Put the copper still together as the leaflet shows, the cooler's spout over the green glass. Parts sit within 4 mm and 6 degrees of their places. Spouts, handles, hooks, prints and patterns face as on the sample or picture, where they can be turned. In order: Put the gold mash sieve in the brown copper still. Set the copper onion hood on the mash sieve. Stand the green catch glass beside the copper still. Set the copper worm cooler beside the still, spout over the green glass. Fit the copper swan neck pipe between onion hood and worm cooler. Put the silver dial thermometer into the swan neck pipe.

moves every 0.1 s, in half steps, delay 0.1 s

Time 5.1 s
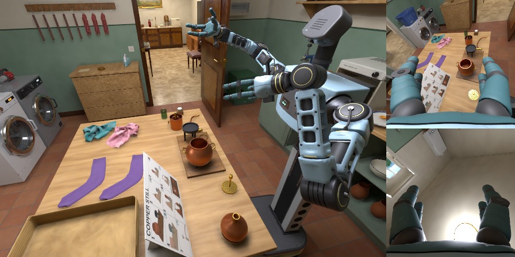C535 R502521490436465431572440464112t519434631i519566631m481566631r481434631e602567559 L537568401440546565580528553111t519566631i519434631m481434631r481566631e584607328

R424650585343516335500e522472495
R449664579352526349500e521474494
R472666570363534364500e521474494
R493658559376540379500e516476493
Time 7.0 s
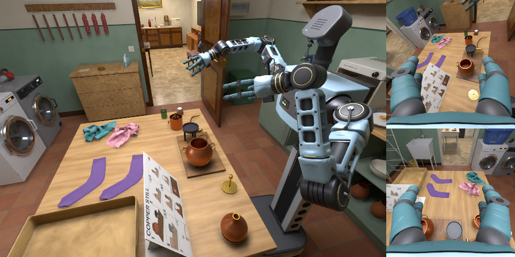C535 R490578515412542476474500596112t519434631i519566631m481566631r481434631e609557557 L537568401440546565580528553111t519566631i519434631m481434631r481566631e584607328

hold
R504498498
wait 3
Re496510505
hold
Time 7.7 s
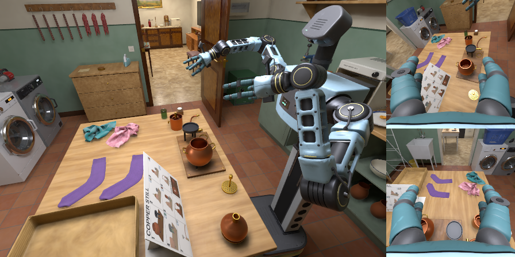C535 R490578515412542476474500596112t519434631i519566631m481566631r481434631e610557557 L537568401440546565580528553111t519566631i519434631m481434631r481566631e584607328

hold
hold
hold
Re495510503
hold
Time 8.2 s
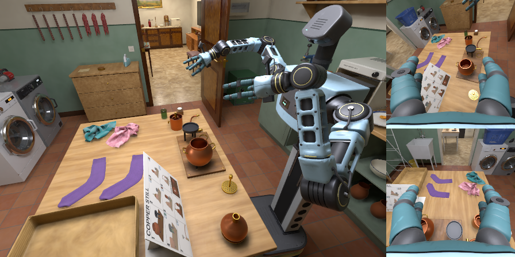C535 R490578515412542476474500596112t519434631i519566631m481566631r481434631e609558557 L537568401440546565580528553111t519566631i519434631m481434631r481566631e584607328

Re493516505
R503498500
hold
hold
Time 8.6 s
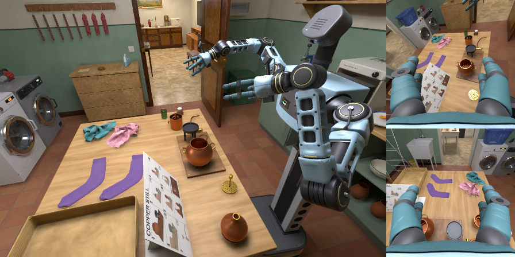C535 R490578515412542476474500596112t519434631i519566631m481566631r481434631e609560558 L537568401440546565580528553111t519566631i519434631m481434631r481566631e584607328

hold
R506506489t500508500i500492500m500492500r500508500
R509518476t500512500i500488500m500488500r500512500
R514536457501498498500t500511500i500489500m500489500r500511500
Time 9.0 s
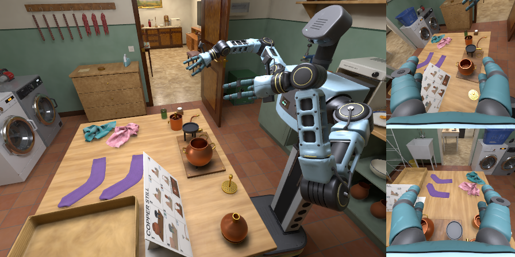C535 R490579515412542476474500596107t519439632i519562632m481562632r481438632e609560558 L537568401440546565580528553111t519566631i519434631m481434631r481566631e584607328

R519552438503496497500t500511500i500489500m500489500r500511500
R523570421504496495500t500511500i500489500m500489500r500511500
R527584406502496494500t500511500i500489500m500489500r500511500
R529592397502494494500t500511500i500489500m500489500r500511500
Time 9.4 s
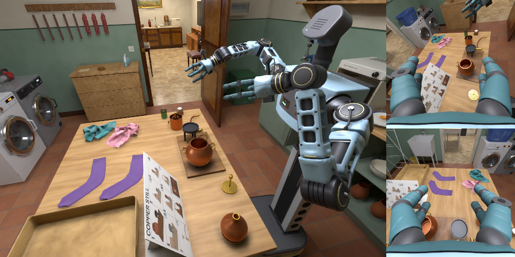C535 R493589503414544476472499596076t519455631i519547632m481547632r481453632e604564559 L537568401440546565580528553111t519566631i519434631m481434631r481566631e584607328

R531596394502494494500t500511500i500490500m500489500r500511500
R530594396504494495500t500511500i500489500m500489500r500511500
R529594397503496497500t500512500i500489500m500489500r500511500e420698471
R530594396503496497500t500507500i500489500m500488500r500512500e430684453
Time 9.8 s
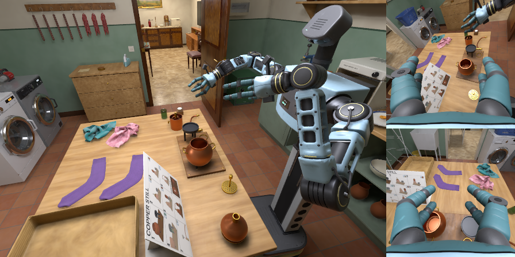C535 R497605486416548474469498595050t519468632i519535632m481535632r481465632e592589559 L537568401440546565580528553111t519566631i519434631m481434631r481566631e584607328

R533594393504494495500t500506499i500495499m500495499r500505499
R538592389505492494500i500494499m500494499r500506499
R541592392505490491500t500503499m500496499r500504499
R547592397507486488500t500507499i500489498m500489498r500511498
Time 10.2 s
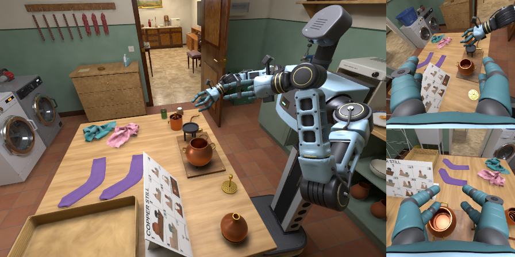C535 R502621469419551472466497594037t519474631i519527631m481527631r481473631e583612549 L537568401440546565580528553111t519566631i519434631m481434631r481566631e584607328

R554592402511484483500t500502500i500497500m500497500r500503500
R563592407514480480500t500506499i500490498m500491498r500509498
R570590410516476477500t500497501i500503501m500503501r500497501e477550446
R575590414517472475500e479542447
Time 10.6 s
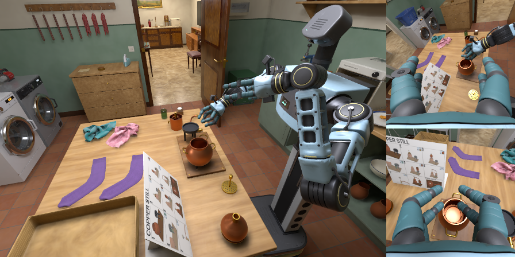C535 R509634456425559469458495591025t519479630i519520630m481520630r481480630e580621542 L537568401440546565580528553111t519566631i519434631m481434631r481566631e584607328

R578588416517472473500e477536446
R579590418518472471500
R579588418518472471500
R579588418518470471500m500501500r500499500
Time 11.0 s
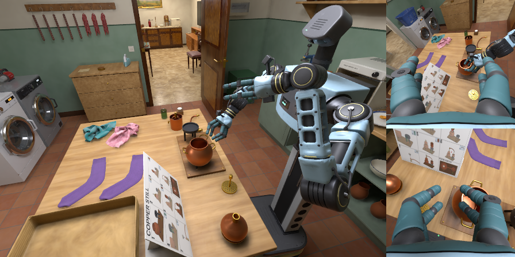C535 R521649442440572465444494583033t519475631i519525631m481524631r481476631e577628533 L537568401440546565580528553111t519566631i519434631m481434631r481566631e584607328

R579588418518470471500
R579588418518470471500
R577586418520472472500
R572580424519474474500
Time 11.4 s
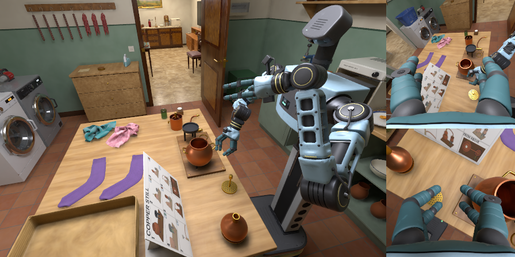C535 R535666427460585465429496571034t519475631i519525631m481525631r481475631e574636518 L537568401440546565580528553111t519566631i519434631m481434631r481566631e584607328

R564570433516476477500e488518432
R551554449511482480500
R539538465509486486500
R522522482
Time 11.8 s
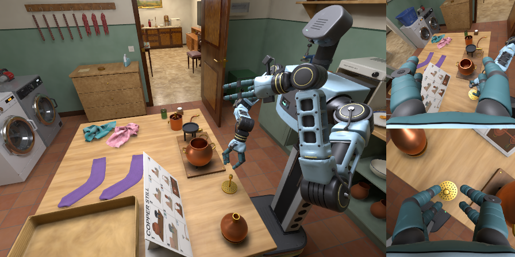C535 R544676417474591469422499562034t519475631i519525631m481525631r481475631e573639508 L537568400440546565580528553111t519566631i519434631m481434631r481566631e584607328

R512510492
hold
hold
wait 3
R500500503
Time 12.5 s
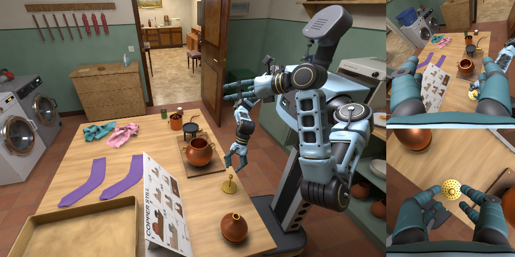C535 R545677416476592469421500561034t519475631i519525631m481525631r481475631e573639507 L537568401440546565580528553111t519566631i519434631m481434631r481566631e584607328

R499500504
hold
hold
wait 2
R500508500
